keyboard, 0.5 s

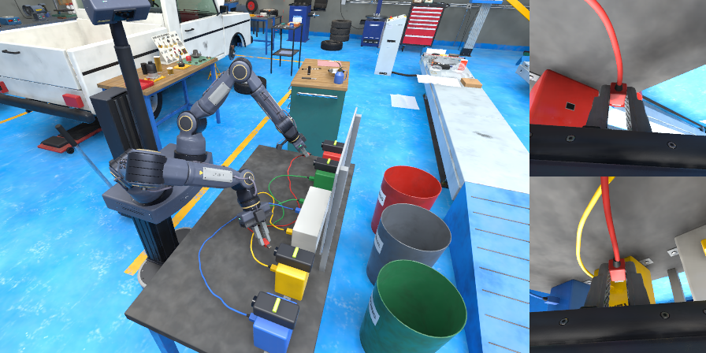R 2 745 621, 34 82 -46, 80 0 60, 17. L 218 763 1212, 55 82 16, -28 0 96, 17. Base. Camera 1665, 0 60 80, 100 0 0

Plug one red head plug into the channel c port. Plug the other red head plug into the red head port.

R> d36 f4 w78 q17 x17 L> d12 f2 s12 e20 x17
